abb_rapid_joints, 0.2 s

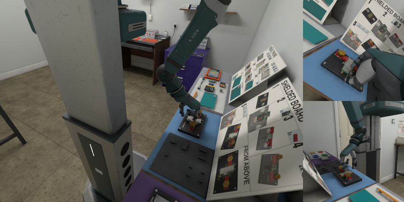R joints 80 79 128 -66 13, 138 -327 43, 14 -2 -99, -2 -100 1, 23, tips 15 20 124, 16 72 125, 6 43 74. Torso joints 908. Base. Camera -397 -388 483, 73 35 -58, 46 -89 4
MoveAbsJ [80.5,79.0,128.0,-65.5,13.2], vmax, fine, tool0;
g_MoveTo 23.3;
Set_thumb [15.1,19.6,124.2];
Set_index [15.6,72.3,125.1];
Set_middle [6.0,43.5,74.4];
Set_torso [908.5];
Set_base [0.0,0.0,0.0];

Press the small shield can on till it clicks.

MoveAbsJ [80.3,78.4,128.3,-65.2,13.3], vmax, fine, tool0;
g_MoveTo 23.4;
Set_thumb [14.3,19.1,124.3];
Set_index [15.6,73.3,125.1];
Set_middle [5.9,43.5,74.6];
